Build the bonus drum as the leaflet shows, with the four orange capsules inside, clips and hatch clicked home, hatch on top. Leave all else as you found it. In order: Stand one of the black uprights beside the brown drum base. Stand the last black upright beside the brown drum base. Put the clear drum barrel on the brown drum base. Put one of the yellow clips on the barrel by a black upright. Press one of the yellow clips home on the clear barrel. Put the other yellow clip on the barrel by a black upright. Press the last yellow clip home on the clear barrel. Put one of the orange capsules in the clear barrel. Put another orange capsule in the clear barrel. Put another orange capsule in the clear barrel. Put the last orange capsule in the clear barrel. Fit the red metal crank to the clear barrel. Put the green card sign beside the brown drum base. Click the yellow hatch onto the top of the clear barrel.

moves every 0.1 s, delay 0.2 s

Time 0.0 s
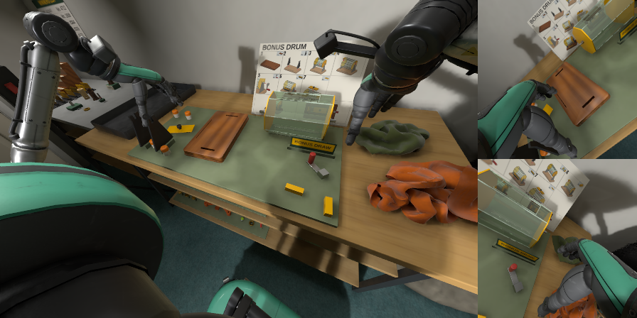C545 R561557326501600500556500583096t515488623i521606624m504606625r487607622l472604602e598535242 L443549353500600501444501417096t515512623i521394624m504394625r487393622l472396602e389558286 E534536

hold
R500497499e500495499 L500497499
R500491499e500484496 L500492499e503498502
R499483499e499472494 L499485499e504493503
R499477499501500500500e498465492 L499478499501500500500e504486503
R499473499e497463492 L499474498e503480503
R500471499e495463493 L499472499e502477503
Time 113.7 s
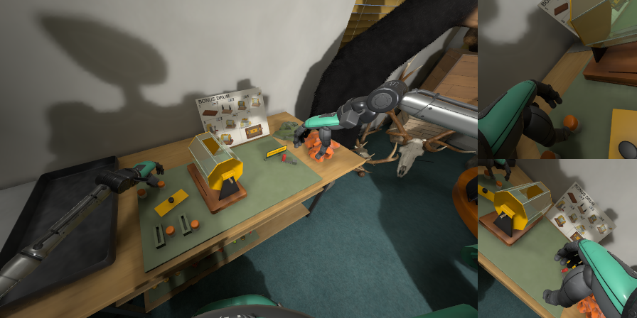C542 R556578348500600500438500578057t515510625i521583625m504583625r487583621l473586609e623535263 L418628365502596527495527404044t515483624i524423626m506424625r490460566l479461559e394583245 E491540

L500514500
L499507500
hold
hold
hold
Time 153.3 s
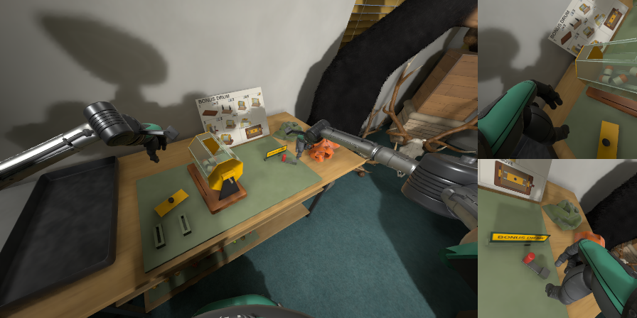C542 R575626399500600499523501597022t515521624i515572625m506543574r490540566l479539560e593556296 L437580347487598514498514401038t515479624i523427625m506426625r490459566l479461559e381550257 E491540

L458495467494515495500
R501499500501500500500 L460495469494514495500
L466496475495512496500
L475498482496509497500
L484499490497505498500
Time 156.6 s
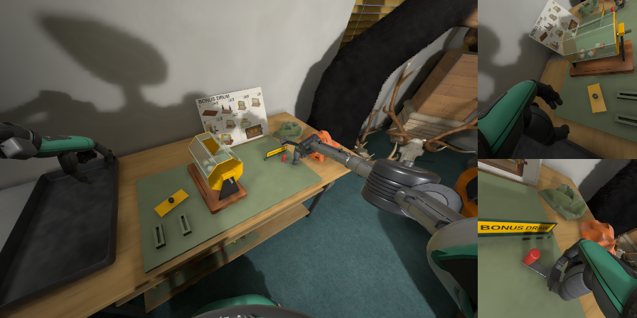C542 R577642402501600500530500595007t515530624i515562625m506543572r490540564l479539558e580563300 L408578325500600500464500407038t515479624i523427625m506426625r490459566l479461559e371536224 E491540

Ri505471487m500500497r500500497l500500498
Rt504529488m500500497r500500497l500500498
R500494500
R500484499t506529488i504470486m500500497r500501497l500501498
R497474497500497498500e521487496
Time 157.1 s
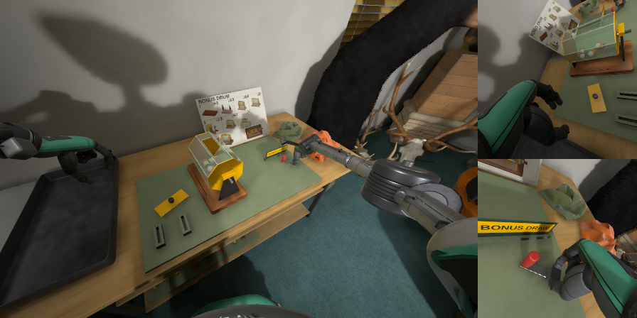C542 R577642402501600500530500595006t514532624i517562626m506544568r490540560l479540555e580563300 L408578325500600500464500407038t515479624i523427625m506426625r490459566l479461559e371536224 E491540

R491470492500492495500m500500497l500501498e525484494
R486474487500488492500
R483483484500486490500i506471487m500501498r499501499l500501499
R481492483500484490500
R480495483500483489500
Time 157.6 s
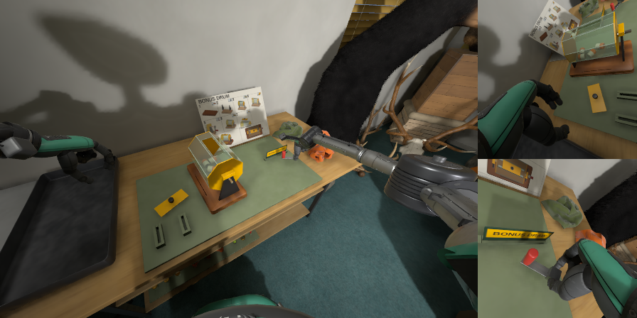C542 R574631400508600501521497598006t516531624i515562625m507544564r490541557l479541552e590558297 L408578325500600500464500407038t515479624i523427625m506426625r490459566l479461559e371536224 E491540

R481495483500484489500r500502499
R480495483500484489500
R481495483500484490500
R481494483500484490500
R481495482501484490500
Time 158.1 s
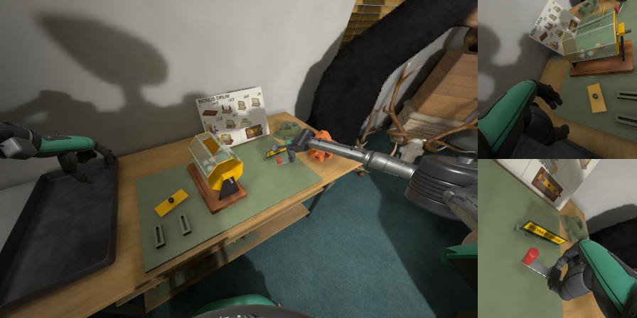C542 R565627391526596506491496600007t516531624i515562625m507545563r490543556l478542551e596556294 L408578325500600500464500407038t515479624i523427625m506426625r490459566l479461559e371536224 E491540

R481495482502483490500
R482495482503483490500e507495496
R481495482505484491500e507495496
R481495481506484491500
R482496481506484491500
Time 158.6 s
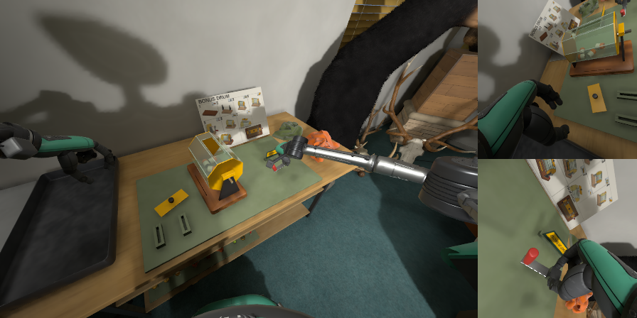C542 R555625383540590519462498592007t516531624i515562625m507545563r490543556l478542551e600554292 L408578325500600500464500407038t515479624i523427625m506426625r490459566l479461559e371536224 E491540

R482495482506484491500
R483496482506484492500
R482495482506484492500
R483496482507484492500
R483496481507484492500
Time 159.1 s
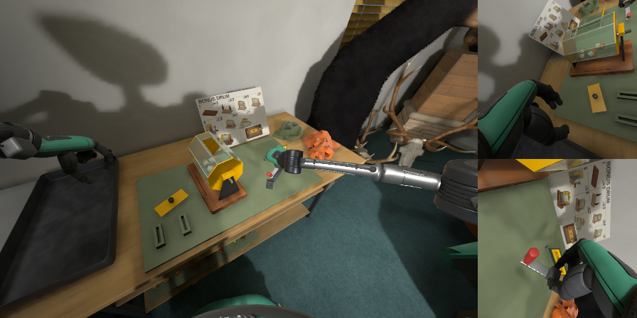C542 R546622375546580539439497579007t516531624i515562625m507545563r490543556l478542551e603553289 L408578325500600500464500407038t515479624i523427625m506426625r490459566l479461559e371536224 E491540

R483496481507484493500
R483495482508484493500
R484496482509484494500
R484496482509484495500
R484496482509483496500
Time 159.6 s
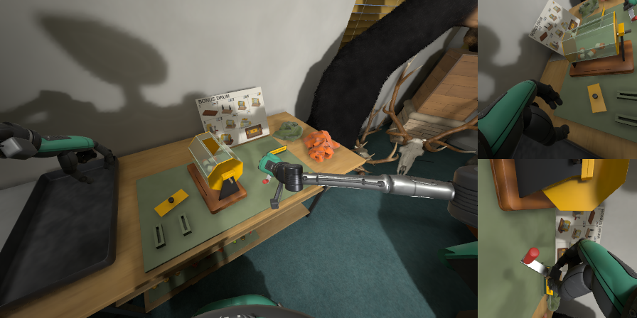C542 R536619365541566563416499555007t516531624i515562625m507545563r490543556l478542551e606553286 L408578325500600500464500407038t515479624i523427625m506426625r490459566l479461559e371536224 E491540

R484496482510483496500e506499493
R485496482510484497500e505499494
R485496482510484497500t502529487i506471486
R484496482510484498500
R485496483511484499500
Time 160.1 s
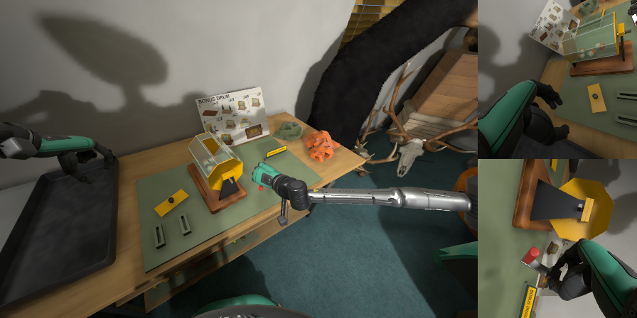C542 R527616357523551583404499528007t516531624i515562625m507545563r490543556l478542551e609554282 L408578325500600500464500407038t515479624i523427625m506426625r490459566l479461559e371536224 E491540

R485496484511484500500
R485496484511483500500
R485495484511483500500
R485495484511484500500
R484496484511484501500
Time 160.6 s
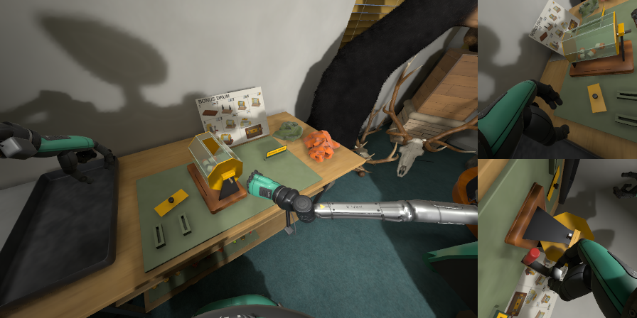C542 R517614348498533594400499498007t515531624i515562625m507545563r490543556l478542551e612555277 L408578325500600500464500407038t515479624i523427625m506426625r490459566l479461559e371536224 E491540

R484497484511483502500
R485499485511483503500e497502503
R485501485510484503500
R485503486509484504500
R487504487508486504500
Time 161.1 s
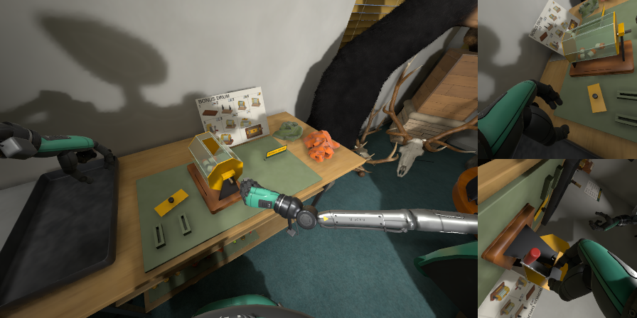C542 R509612341473517595404500472007t515531624i515562625m507545563r490543556l478542551e612558276 L408578325500600500464500407038t515479624i523427625m506426625r490459566l479461559e371536224 E491540

R490503490506490503500
R494502494504494501500
hold
hold
hold
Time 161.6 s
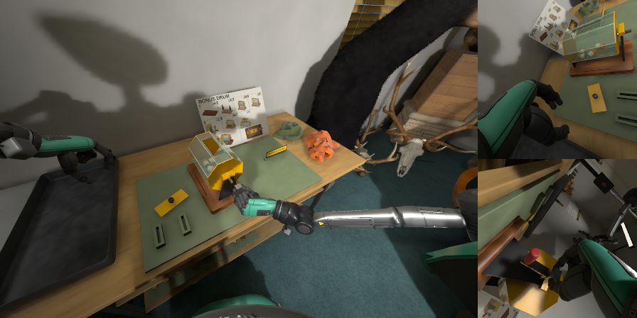C542 R502613334451501587413501451007t515531624i515562625m507545563r490543556l478542551e609559279 L408578325500600500464500407038t515479624i523427625m506426625r490459566l479461559e371536224 E491540

R498500503500497500500t503526490i505473488l500500499
R495500506499495500500t503523492i505476490
R493501508499495500500t502522493i504477491
R493501507500495499500t502521493i504479492
R496501505500496499500t502520493i504480492
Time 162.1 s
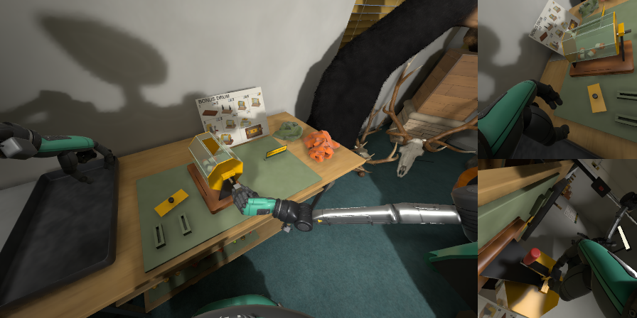C542 R501613335447501585415501447007t515531624i516562625m507545563r490543556l478542551e608558282 L408578325500600500464500407038t515479624i523427625m506426625r490459566l479461559e371536224 E491540

R498500503i503480493
Rt502519494i501480493
Ri502481493
Rt502518494
hold
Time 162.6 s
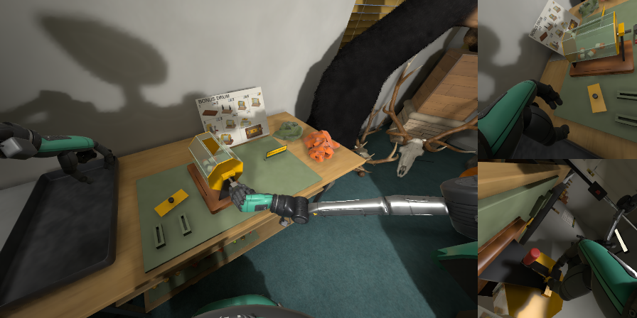C542 R499614337443502582418501443007t515531624i515562626m507545563r490543556l478542550e606557284 L408578325500600500464500407038t515479624i523427625m506426625r490459566l479461559e371536224 E491540

hold
hold
R500499501500501501500
R500499502
R500500502499501500500
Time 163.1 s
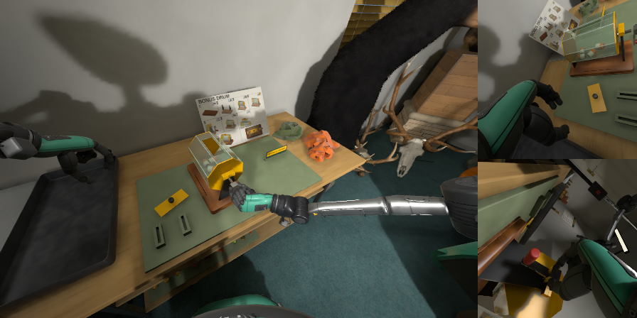C542 R499614338443502582418501443007t515531624i516562626m507545563r490543556l478542550e606557284 L408578325500600500464500407038t515479624i523427625m506426625r490459566l479461559e371536224 E491540

R499500503
R498500504500501500500
R497499505
R497499505
R497499505
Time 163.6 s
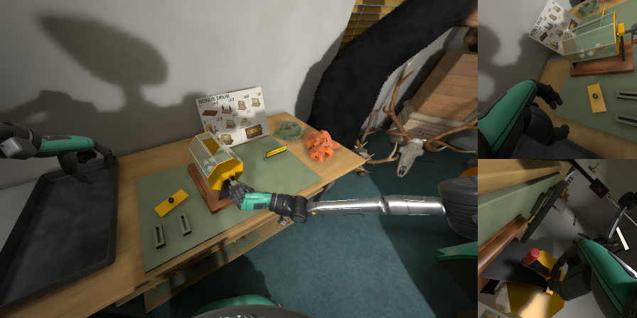C542 R498614339444503583417500444007t515531624i516562626m507545563r490543556l478542550e605558285 L408578325500600500464500407038t515479624i523427625m506426625r490459566l479461559e371536224 E491540

R497500505
R497500505
R497500505
R497500505
R497500504
